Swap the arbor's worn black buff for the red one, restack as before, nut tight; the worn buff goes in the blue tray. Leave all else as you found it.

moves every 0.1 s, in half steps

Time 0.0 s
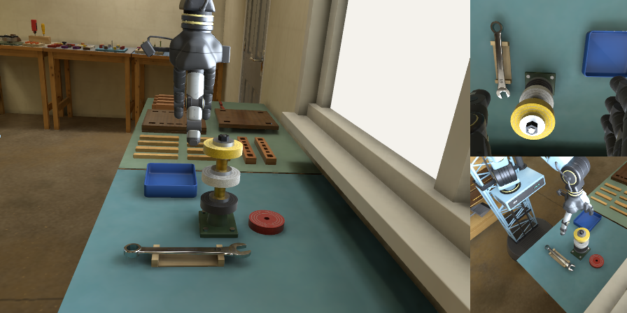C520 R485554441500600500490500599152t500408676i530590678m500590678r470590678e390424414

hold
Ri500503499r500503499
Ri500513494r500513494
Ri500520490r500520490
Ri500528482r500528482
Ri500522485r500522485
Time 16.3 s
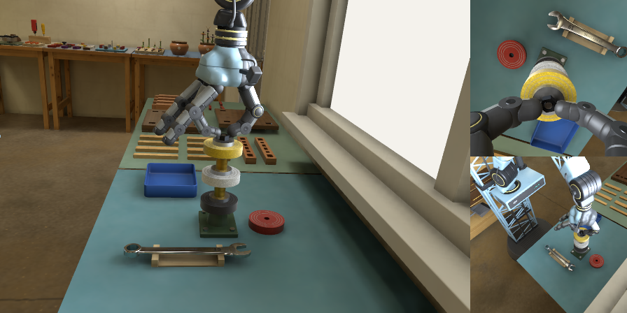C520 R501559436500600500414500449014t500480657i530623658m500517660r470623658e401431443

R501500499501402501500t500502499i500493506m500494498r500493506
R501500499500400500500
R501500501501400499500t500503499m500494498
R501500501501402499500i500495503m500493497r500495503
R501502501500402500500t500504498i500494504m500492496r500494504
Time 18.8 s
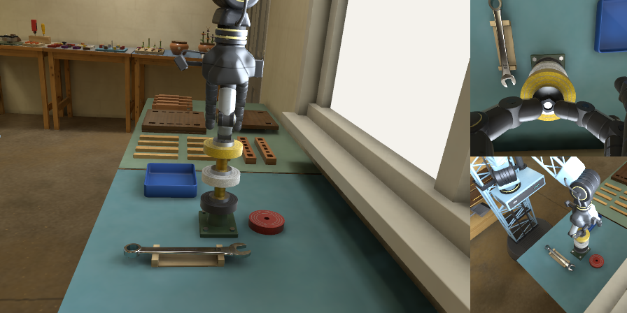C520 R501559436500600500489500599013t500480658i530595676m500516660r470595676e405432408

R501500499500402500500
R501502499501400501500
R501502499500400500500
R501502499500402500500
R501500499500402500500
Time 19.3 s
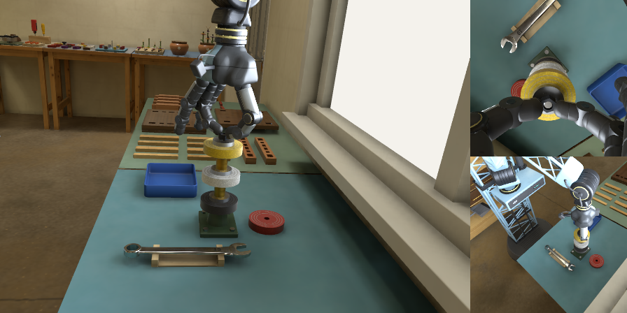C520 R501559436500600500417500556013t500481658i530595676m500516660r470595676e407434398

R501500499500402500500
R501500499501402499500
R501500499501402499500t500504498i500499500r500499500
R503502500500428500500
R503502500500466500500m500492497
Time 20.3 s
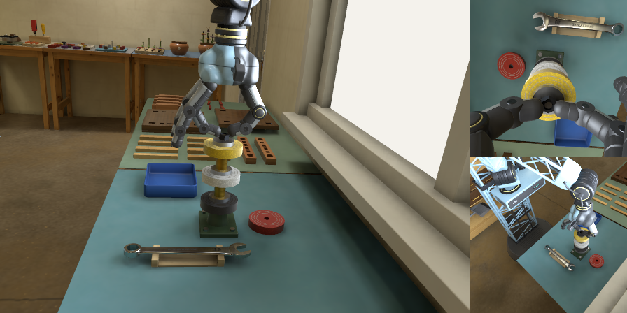C520 R501558436501600500401501485012t500481658i530594676m500517660r470594676e409438388

R501502501500512500500m500501500
R501502501500542500500
R501502501501578501500t500498500m500502500
R501500501501596501500t500497500m500502500
R500500500499600501500t500496500m500503500
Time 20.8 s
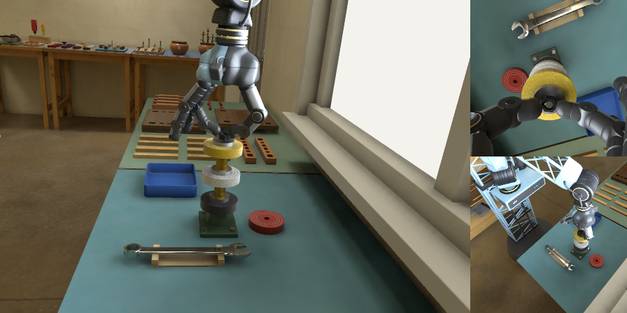C520 R501559436500600501407500537017t500479658i530594676m500520660r470594676e408436393

R500502500499600501500t500497500m500503500
R500500500499600501500
R500500500500598500500i500509496m500501500r500509496
R500500500500598500500i500517491r500517491
R499500501500598500500i500520488m500499500r500520488
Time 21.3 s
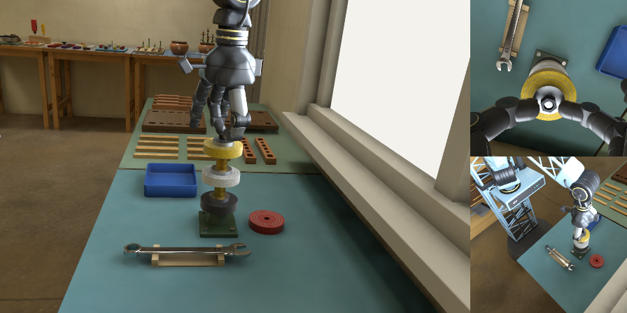C520 R501559436500600501469499595022t500477657i530605671m500522660r470605671e406433403

R499500499499598501500i500516490r500516490
R499500499499598501500i500515489r500515489
R500498500499598501500i500510492r500510492
R500498500500598500500i500507494r500507494
R500500500500598500500
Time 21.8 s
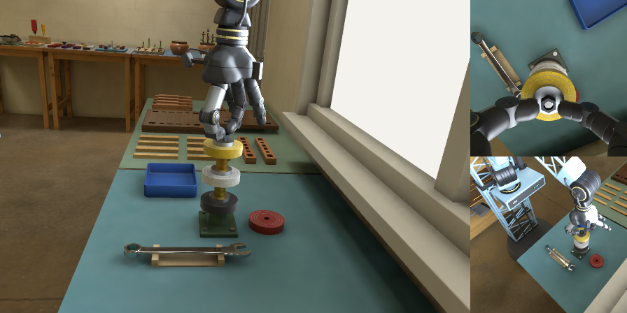C520 R501559436500600501552499585021t500477657i530623658m500521660r470623658e405431412

R500500500500600500500
R500500500499600501500
R500500500499598501500
R500500500499596499500e496498522
R500500500499596499500
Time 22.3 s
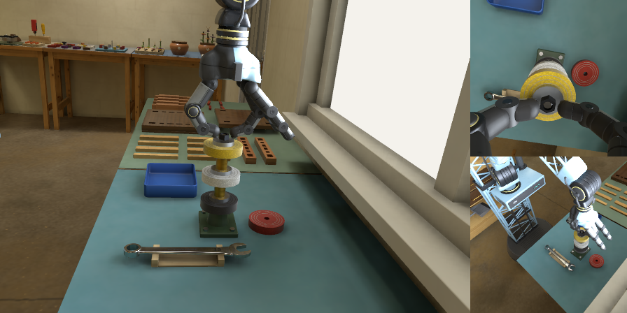C520 R501559436500600500599500516021t500477657i530625657m500521660r470625657e404430419

R499498501500596500500
R499500501500594500500
R500500500500594500500
R499500499500594500500
R500500500500594500500
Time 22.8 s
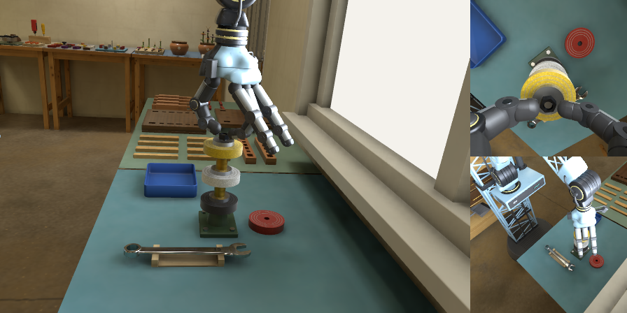C520 R501559436500600501578500437021t500477657i530625657m500521660r470625657e403430425

R500500500499592501500
R500500500499592501500
R500500500500594500500
R500500500500594500500
R500500500500594500500
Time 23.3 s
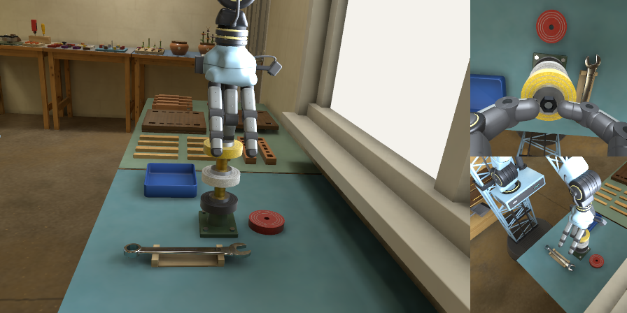C520 R501559436500600501507501400021t500477657i530625657m500521660r470625657e402430432

R500502500499596501500
R500500500499578501500
R499498501500540500500
hold
R500500497499500499500
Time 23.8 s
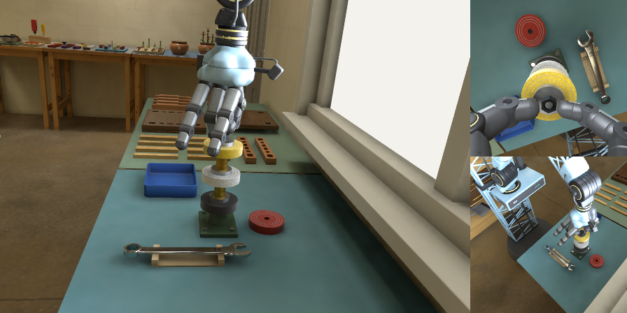C520 R501559436500600501464501407021t500477657i530625657m500521660r470625657e402430436

hold
R500500500
Rt500501501m500498500
R500500500500498500500t500505501m500495500
R500500500500496500500t500505500m500495500
R500500500500494500500t500505500m500496500
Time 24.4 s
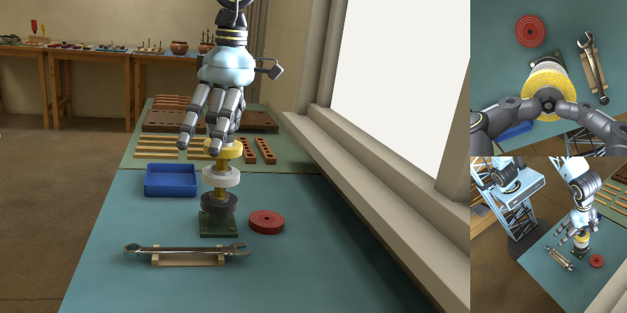C520 R501559436501600500466500406014t500480658i530625657m500518661r470625657e402430436

R500500500501488501500t500500499m500498499
R500500500501458501500t500501498i500496503m500496497r500496503
R500500500500424500500i500494505m500495497r500494505
R500500500500404500500t500502499i500493506m500495498r500493506
R499500501500402500500i500493505r500493505
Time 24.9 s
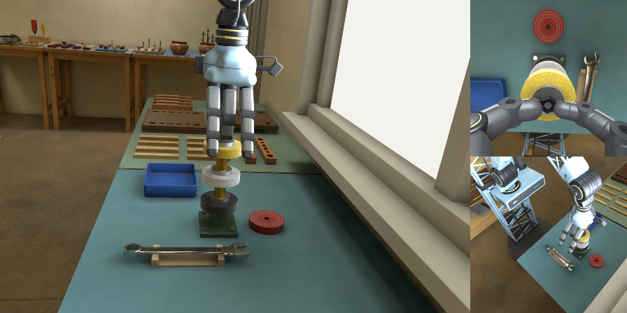C520 R501559436500600500518500402013t500480657i530619662m500517660r470619662e402430433

R500500500500404500500t500503499i500493505m500495498r500493505
R500500500501404499500i500494504m500494498r500494504
R500500500501406499500t500504498i500493505m500493497r500493505
R500500500501406501500i500493505m500492497r500493505e505500466
R500500500500406500500t500505498i500492505m500491496r500492505
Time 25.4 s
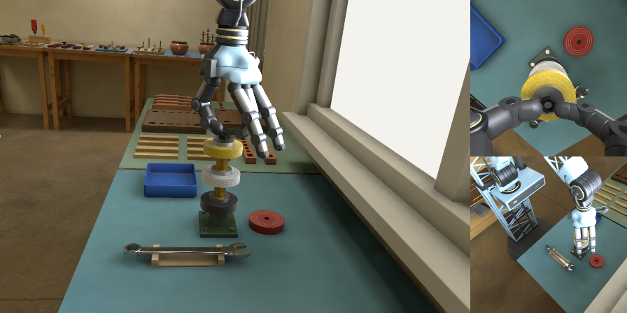C520 R501558436500600500585500448013t500480657i530608669m500517660r470608669e403430426

R500500500500406500500t500506498i500493504r500493504
R499500501500406500500t500506497i500494503m500490495r500494503
R500502500501404501500t500506497i500493503r500493504
R500502500501402501500i500493503r500493503
R499502499501400499500i500494503m500491496r500494503
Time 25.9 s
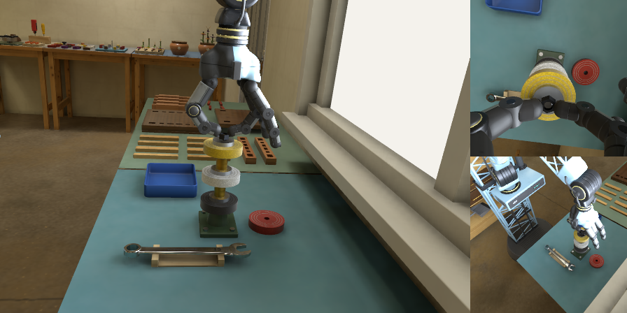C520 R501558436500600500596500529013t500481658i530598674m500516660r470598675e404430419

R499500499501402499500r500496502
R499500499500402500500t500505498r500498501
R501502499500402500500i500498501
R501502499500402500500
R501502499500402500500m500492496r500499500
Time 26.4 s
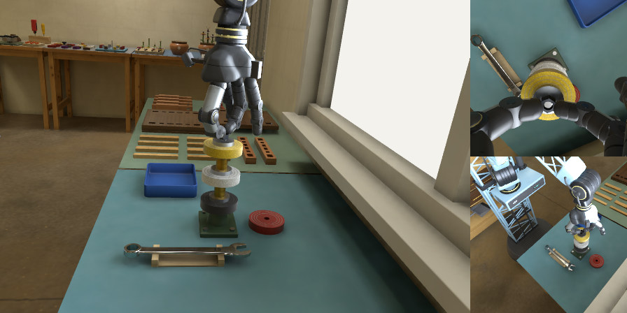C520 R501558436500600500540500592012t500481658i530595676m500516660r470595676e404431412

R501502499500402500500
R501502499501400501500t500504498
R501502499501400501500
R501500499501402499500
R501500499501402499500e507510459
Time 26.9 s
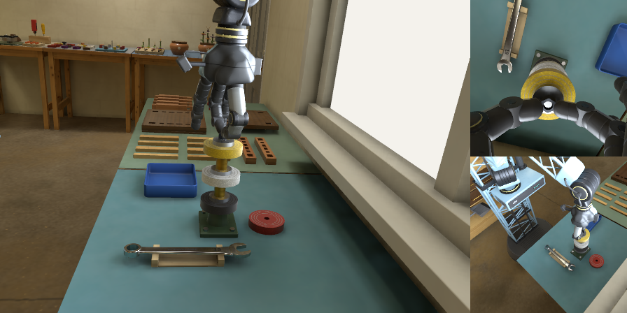C520 R501558436500600500456500590012t500481658i530595676m500516660r470594676e406432404

R501502499500402500500
R501502499500402500500
R501502499500402500500
R501502499500402500500
R501502499500402500500
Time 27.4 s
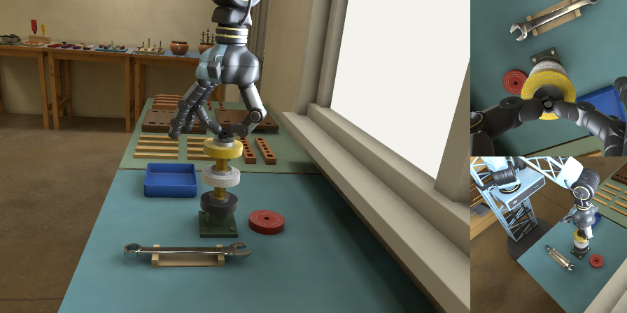C520 R501558436500600500403500525012t500481658i530595676m500516660r470594676e408435394

R501500499501402499500
R501502499501428499500
R501502499500466500500
hold
hold
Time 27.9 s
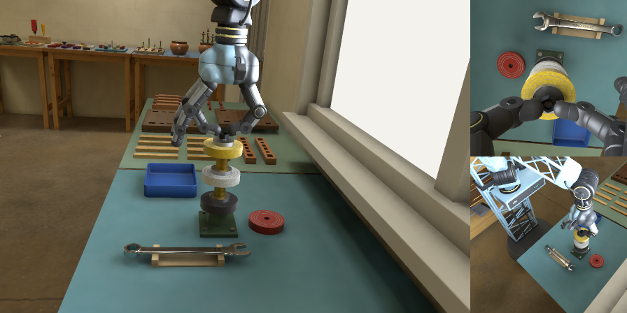C520 R501558436500600500401500483012t500481658i530595676m500516660r470594676e409438388

R503502500500504500500t500502499m500495498
R503502500500506500500t500501500m500499500
R501502499500506500500t500499500m500501500
R500502500500512500500
R500502500500544500500t500498500m500501500
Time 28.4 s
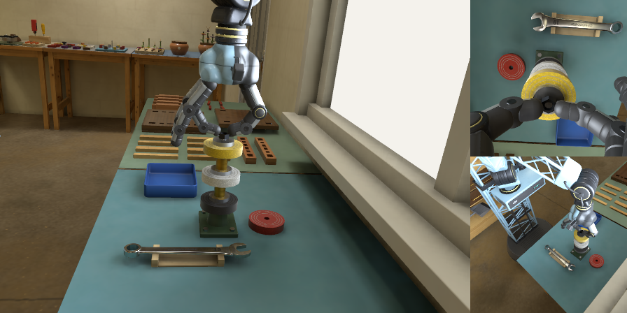C520 R501558436500600500401500488013t500481658i530595676m500517660r470594676e409438389

R501502501500576500500t500498500m500502500
R501500501500596500500t500496500i500502499m500504500r500502499
R501500501500600500500
R500500500500600500500m500503500
R500500500500598500500i500505498m500501500r500505498
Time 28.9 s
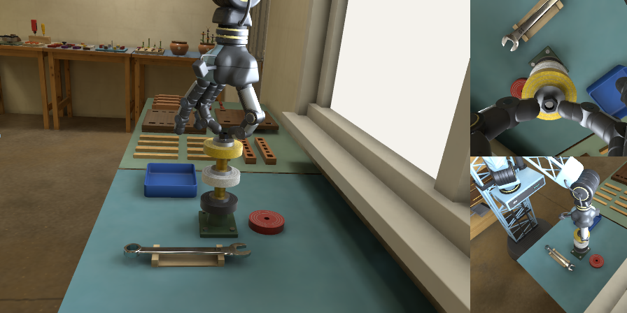C520 R501558436500600500426500567021t500477658i530596675m500522660r470596675e407434398

R500500500500598500500i500514492r500514493
R500498500500598500500i500517490m500499500r500517491
R497498500499598501500i500516490r500516490
R497500500499598501500i500513491r500515489
R500500500500598500500i500511492r500512491
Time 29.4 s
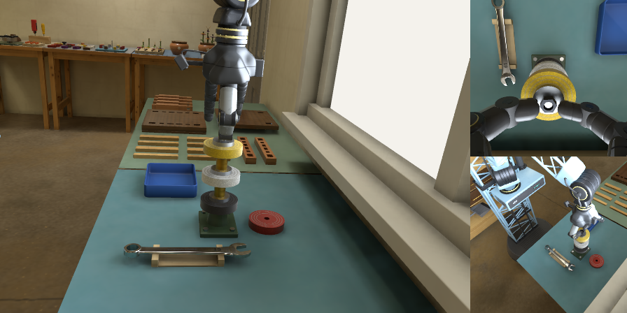C520 R501558436500600500503500600021t500477657i530617663m500521660r470618662e405432407

R501500499500600500500i500509493r500509493
R500500500500600500500
R500502500500598500500e496498522
R500500500500598500500
R499498499500598500500
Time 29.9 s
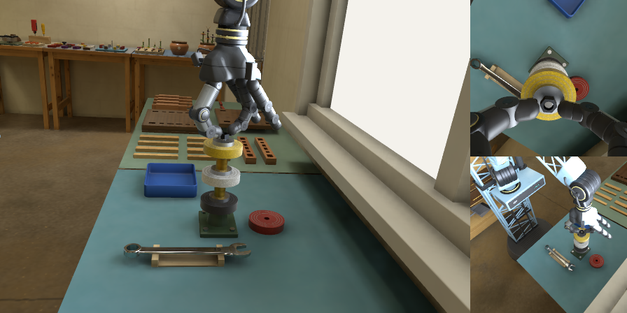C520 R501558436500600500578499562021t500477657i530624657m500521660r470625657e404431414

R500498500500598500500
R499500501499598501500
R500500500499596501500
R500500500500594500500
R500500500500594500500
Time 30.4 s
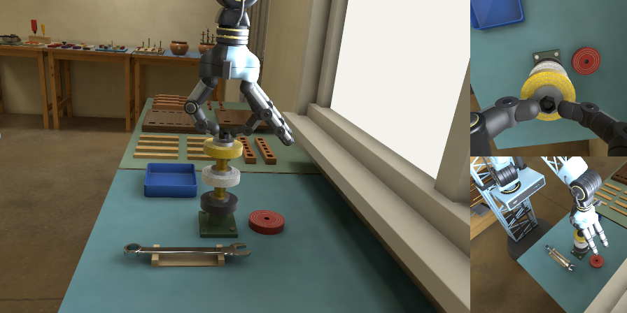C520 R501558436500600500598500482021t500477657i530624657m500521660r470625657e403430421

R499500499500594500500
R500500500499594501500
R499500501500594500500
R499500501500594500500
R500500500500592500500
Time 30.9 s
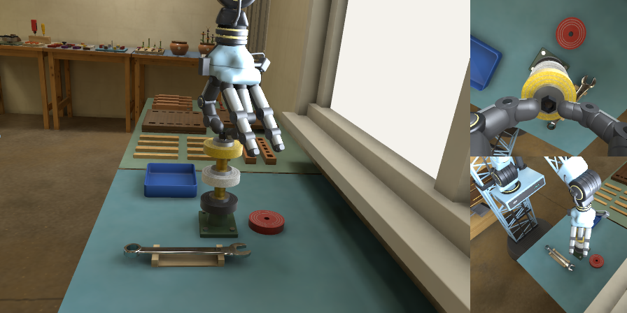C520 R501558436500600501553501415021t500477657i530624657m500521660r470625657e402430428

R500500500499592501500
R500500500497594500500
R500500500497594500500
R500500500500594500500
R500500500500576500500
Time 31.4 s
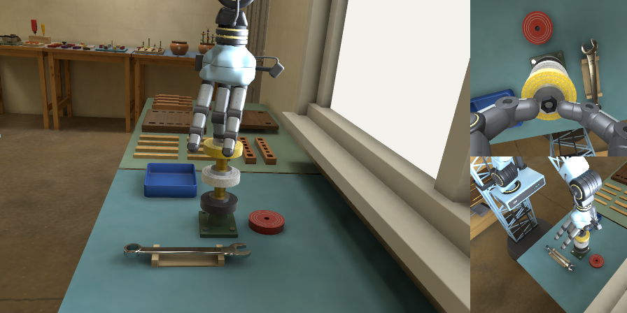C520 R501558436500600500482500402021t500477657i530624657m500521660r470625657e402430435

R501500499500542500500
hold
hold
hold
R499500501500496500500t500501500m500499500
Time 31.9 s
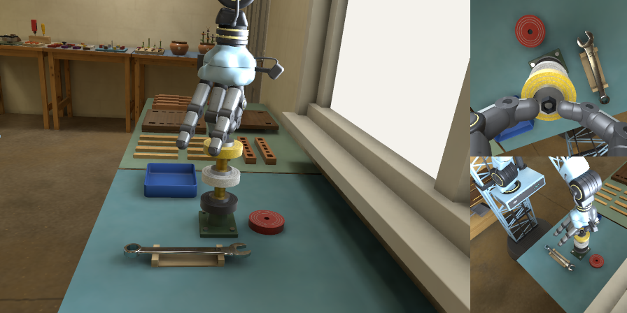C520 R501558436500600500465500406021t500477657i530624657m500521660r470625657e402430436

R500500500500494500500t500505500m500495500
R500500500500492500500
R500498500500486500500m500495500
R500500500500456500500t500499500m500499499
R500500500500424500500t500500499i500498502m500496497r500498501
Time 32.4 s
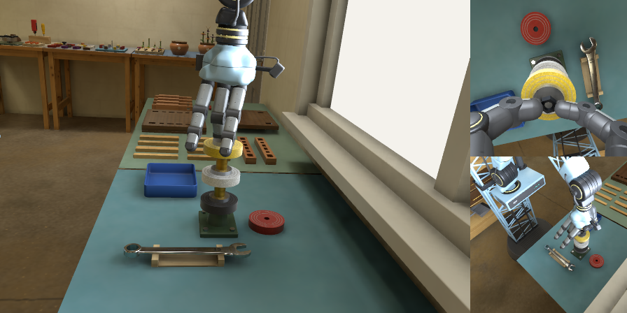C520 R501558436500600500486500401014t500480658i530624657m500518660r470624657e402430435

R500500500500406500500i500496504r500496503
R500500500501402499500t500502499i500495504m500495498r500496504e502496466
R499500501501402499500i500496504m500496499r500493506
R500500500500402500500t500503499i500496503m500495499r500492506
R500500500500402500500i500494505m500495498r500494505
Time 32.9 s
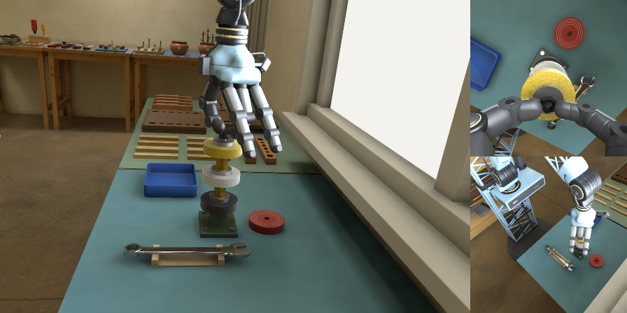C520 R501558436500600500566500425014t500480657i530618662m500517659r470615665e402429428

R500500500500402500500t500504498i500493505m500494498r500495504
R500500500501402501500t500505498i500494505m500493497r500494504
R500502500500402500500m500492497r500497502
R500502500500402500500t500506497i500496503m500491496r500498501
R499500499500402500500i500498501m500490496r500496503
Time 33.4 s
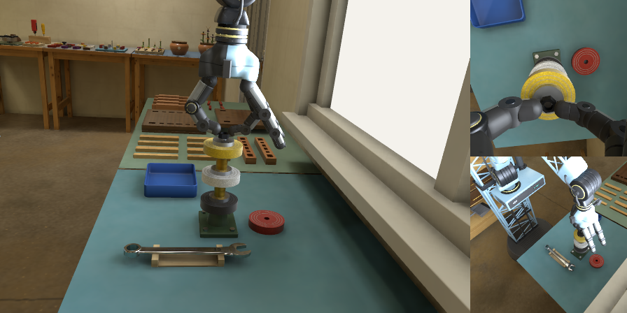C520 R501558436501600500600499493014t500480658i530612668m500517660r470610668e403430422

R499502499501402501500t500507497r500494504
R499502499501402501500t500507496i500498501m500489495r500494504
R499500499500402500500i500494503r500497502
R500502500500402500500i500493504r500498501
R500502500501402499500i500493504
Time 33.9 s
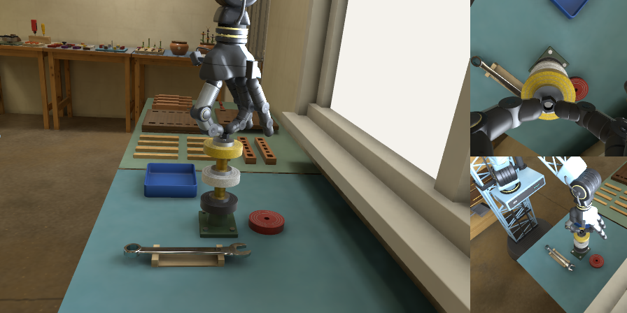C520 R501558436500600500564500577014t500480658i530604672m500517660r470604672e404430415

R501500499501402501500i500493504e506506462
R501500499500402500500i500494503r500498501
R501502499500402500500
R499500499501402499500
R501500499501402501500i500497501m500490496r500498501
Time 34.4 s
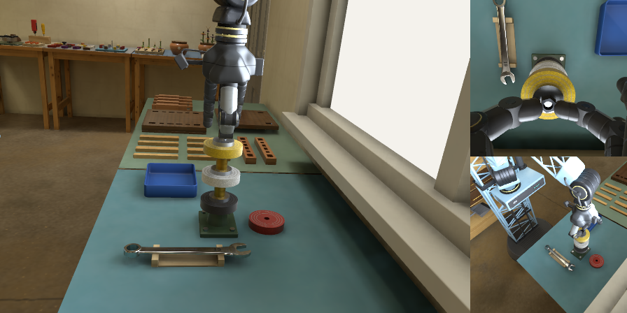C520 R501558436501600500483500599013t500480658i530597675m500517660r470602673e405432407

R501500499500402500500
R501500499500402500500
R500500500500402500500t500506497i500499500r500498501
R501502499500402500500r500498501
R501502499501402499500m500491496r500498501
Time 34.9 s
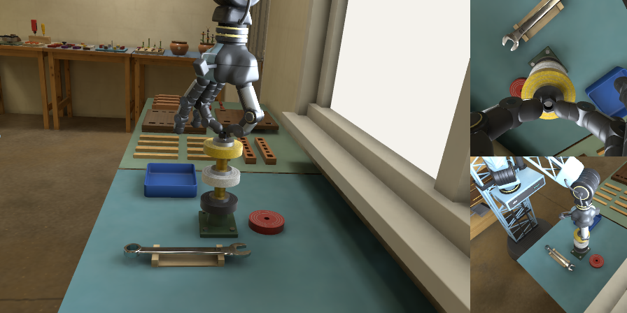C520 R501558436500600500414500552013t500481657i530594676m500517660r470600674e407434398

R501500499501402499500t500505497
R501500499500402500500r500498500
R501502499500408500500
R501502499500440500500m500492496r500498501
R500502500500474500500r500497501
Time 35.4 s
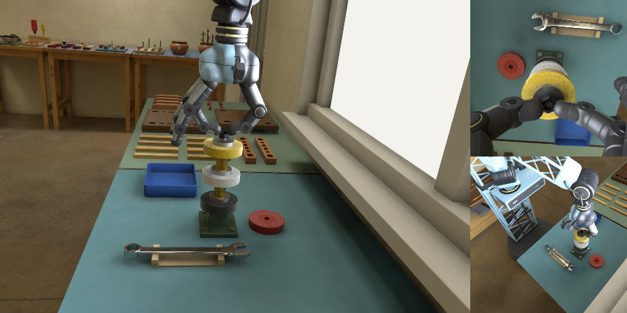C520 R501558436500600500401500484012t500482657i530594676m500517660r470597675e409438389

R501502501500496500500
hold
hold
R501502501500504500500t500502499m500496498
R501502501500506500500t500500501m500499500
R501502501500506500500t500499500m500501500
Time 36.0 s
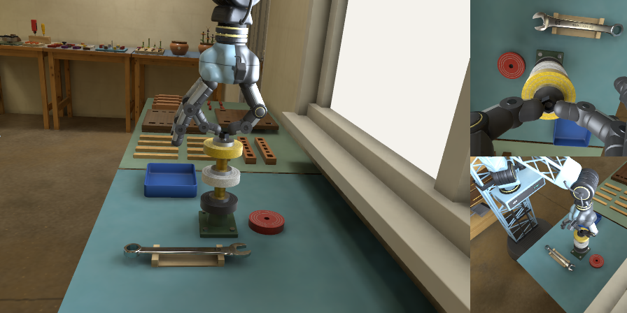C520 R501558436500600500401500485012t500482657i530594676m500517660r470594676e409438389

R501502501500512500500
R501502501500544500500t500498500m500501500
R499500501500578500500t500498500m500502500
R499500501500596500500t500497500m500503500
R500500500500598500500m500503500
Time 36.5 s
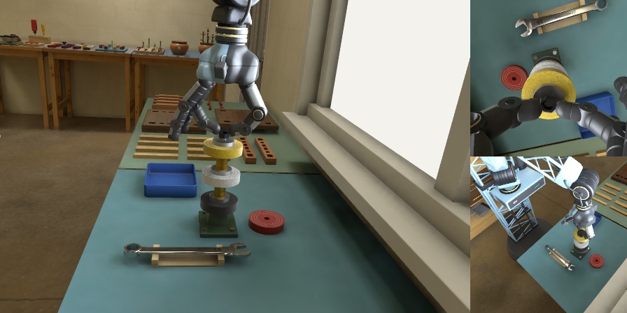C520 R501558436500600500404500530017t500480657i530594676m500519660r470594676e407435394

R500500500500598500500t500498500i500504498m500502500r500504498
R500500500500600500500i500515492r500517491
R499500501499600501500i500517491r500520489
R500500500499598501500t500499501i500520488r500517490
R500500500500598500500i500517488r500514490
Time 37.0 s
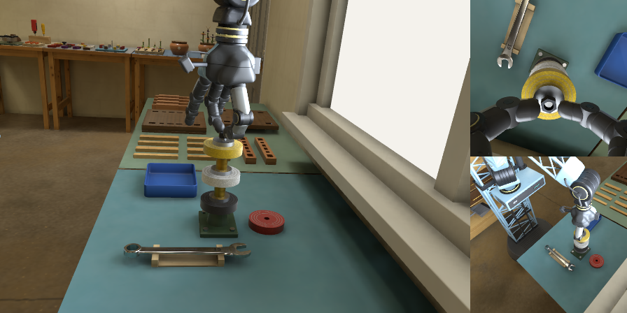C520 R501558436500600500461500592020t500478657i530611667m500521660r470613666e406432404

R500500500500598500500i500512491r500511491e496494525
R500498500500598500500i500507494
R500500500500598500500i500504497r500505496
R499500501500598500500
R500500500500598500500
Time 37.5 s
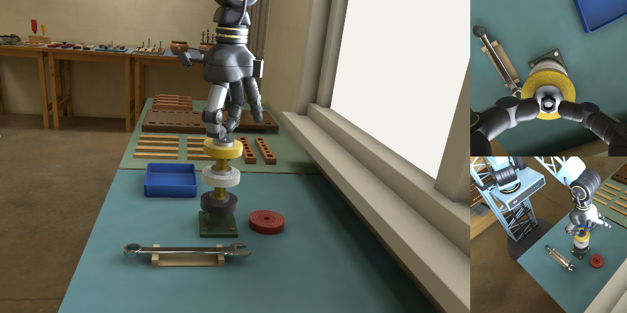C520 R501558436500600500545499589021t500477658i530625657m500521660r470625657e404431412

R501500499499598501500
R500500500500598500500
R499500501500596500500
R499498499500596500500
R500498500500594500500
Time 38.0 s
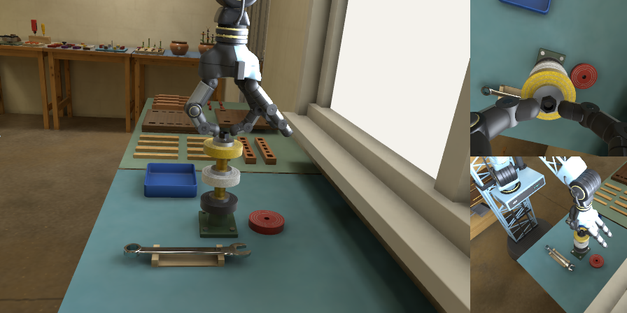C520 R501558436500600500597500525021t500477658i530625657m500521660r470625657e403430419

R500500500500594500500
R499500501499594501500
R500500500499594501500
R500500500500592500500
R500500500500592500500
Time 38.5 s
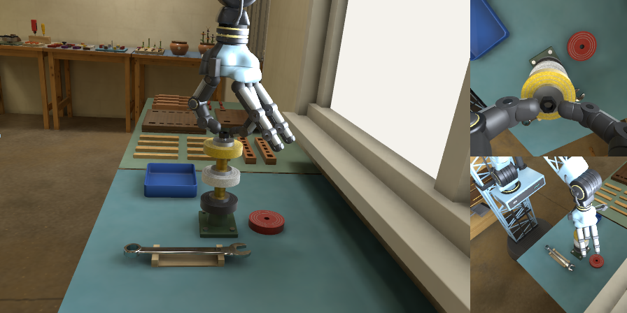C520 R501558436500600500584500446021t500477658i530625657m500521660r470625657e403430426

R499500499500594500500
R500502500499594501500
R500500500500594500500
R500500500500594500500
R500500500499594499500e496502520
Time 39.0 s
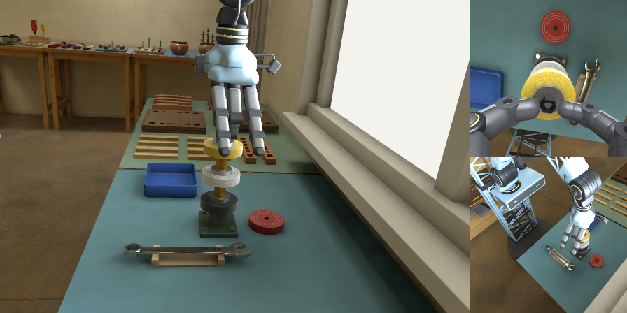C520 R501558436500600501517501401021t500477658i530625657m500521660r470625657e402430432

R499500501499594501500
R500500500499580501500
R500500500500546500500
hold
hold
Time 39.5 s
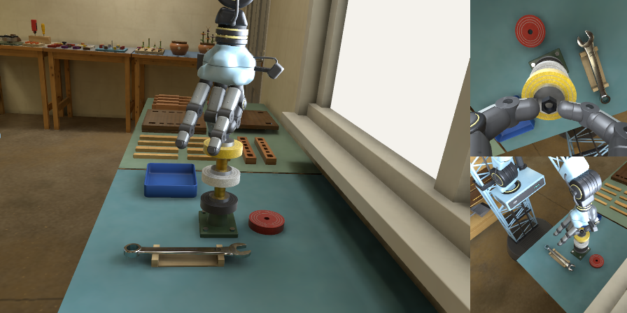C520 R501558436500600501464501407021t500477658i530625657m500521660r470625657e401430436

R500498500500496500500t500501500m500499500
R500498500500492500500t500505500m500496500
R500500500500492500500
R500500500500492500500m500495500
R500500500500492500500t500504500m500495500
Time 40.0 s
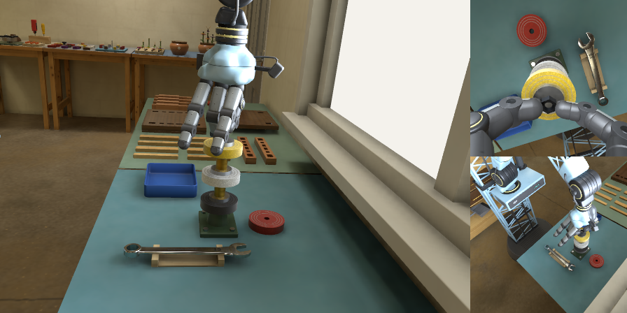C520 R501558436500600501468501405014t500481658i530625657m500518660r470625657e401430435

R500500500500486500500t500499499m500498499
R500500500500458500500t500501498i500498502m500496497r500498502
R500502500500424500500i500496504m500496497r500496504
R500500500500406500500t500503499i500495504m500494498r500495504
R500500500500406500500i500495504r500495504
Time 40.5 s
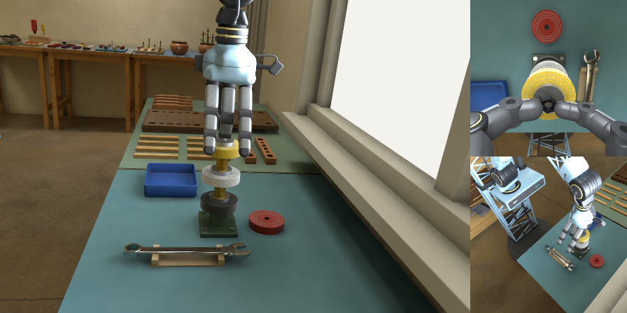C520 R501558436500600500514500401013t500481657i530621660m500517659r470621660e402430432

R500500500500406500500i500495504m500494498r500495504
R500500500500406500500t500504498i500493506m500493497r500493505
R500502500500406500500i500492506m500492496r500492506
R500502500501406499500t500505498m500491496r500493505
R500500500503406500500i500497502r500493505
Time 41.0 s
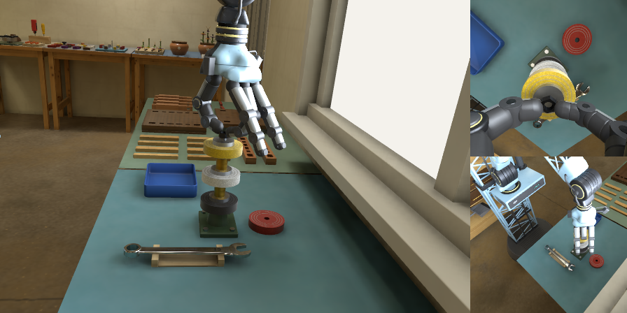C520 R501558436500600500582500443013t500481658i530611668m500517660r470612667e402430426

R500500500501406501500t500506497i500496502m500490495r500494504
R500502500500406500500t500507497i500495503m500489495r500494503
R500502500500404500500i500494504m500488494r500496502
R500500500500402500500i500492504r500495503
R500502500500402500500r500493503
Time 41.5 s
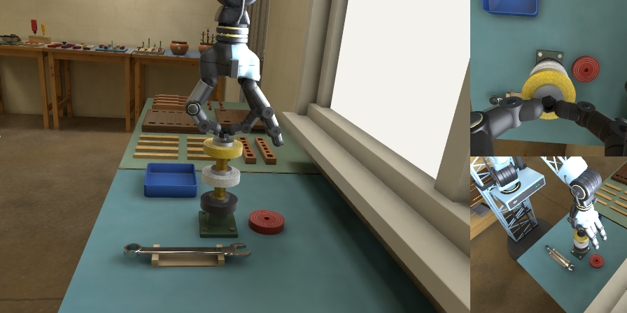C520 R501558436500600500599500514013t500481658i530606671m500517660r470604672e403430419

R500502500501402499500
R500502500501402499500i500495502r500496502
R501502499500402500500i500495502r500496502
R501502499500402500500e508506464
R501502499500402500500
